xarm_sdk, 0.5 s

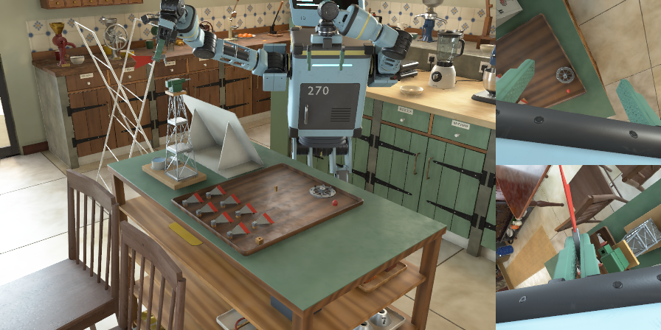R 488 -680 1371, 60 -22 -77, -80 -27 -54, 7. L 357 -66 1307, 0 0 -100, 0 100 0, 110. Base. Camera 2199 -322 1692, -92 -2 -40, -2 100 -1
right.set_servo_cartesian([487.8, -679.7, 1371.3, -145.0, -19.4, -84.7])
right.set_gripper_position(53)
left.set_servo_cartesian([356.8, -66.4, 1306.7, 179.8, 0.2, -179.9])
left.set_gripper_position(850)
base.move(0.0, 0.0, 0.0)

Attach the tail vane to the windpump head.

right.set_servo_cartesian([492.1, -677.8, 1371.0, -145.3, -19.6, -84.7])
right.set_gripper_position(0)
left.set_servo_cartesian([360.8, -64.6, 1305.9, 180.0, 0.0, -179.9])
base.move(1.3, 0.6, 0.0)
